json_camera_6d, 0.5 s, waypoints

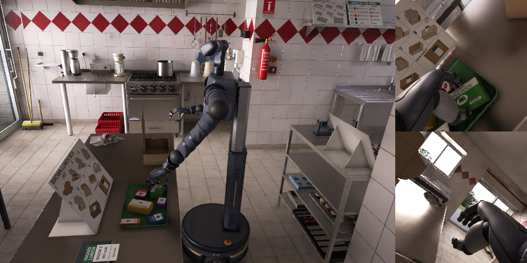R -189 -99 2170, -69 70 20, -71 -60 -35, 35, tips 15 22 124, 21 73 125, 4 72 125, -13 73 122, -28 75 109. L -203 288 1443, -3 93 38, 98 9 -15, 47, tips 15 -17 124, 24 -79 125, 6 -79 125, -10 -40 61, -21 -39 55. Base. Camera 1740, 3 -92 -38
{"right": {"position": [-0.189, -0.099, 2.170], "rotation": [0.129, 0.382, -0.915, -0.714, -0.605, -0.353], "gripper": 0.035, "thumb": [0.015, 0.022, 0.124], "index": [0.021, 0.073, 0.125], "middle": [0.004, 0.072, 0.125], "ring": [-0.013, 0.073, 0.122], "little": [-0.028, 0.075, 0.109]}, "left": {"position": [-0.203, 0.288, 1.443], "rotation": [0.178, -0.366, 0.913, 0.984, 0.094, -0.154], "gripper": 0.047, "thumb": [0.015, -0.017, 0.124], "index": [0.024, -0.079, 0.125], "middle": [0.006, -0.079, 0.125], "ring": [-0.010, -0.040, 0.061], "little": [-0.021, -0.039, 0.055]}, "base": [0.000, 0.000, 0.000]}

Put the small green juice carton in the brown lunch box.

{"right": {"position": [-0.188, -0.099, 2.170], "rotation": [0.129, 0.382, -0.915, -0.714, -0.605, -0.353], "gripper": 0.036, "thumb": [0.015, 0.022, 0.124], "index": [0.021, 0.073, 0.125], "middle": [0.004, 0.072, 0.125], "ring": [-0.013, 0.073, 0.122], "little": [-0.028, 0.075, 0.109]}, "left": {"position": [-0.202, 0.248, 1.428], "rotation": [0.178, -0.366, 0.914, 0.984, 0.095, -0.154], "gripper": 0.032, "thumb": [0.016, -0.027, 0.123], "index": [0.023, -0.073, 0.125], "middle": [0.006, -0.073, 0.124], "ring": [-0.010, -0.041, 0.057], "little": [-0.021, -0.040, 0.052]}, "base": [0.000, 0.000, 0.000]}
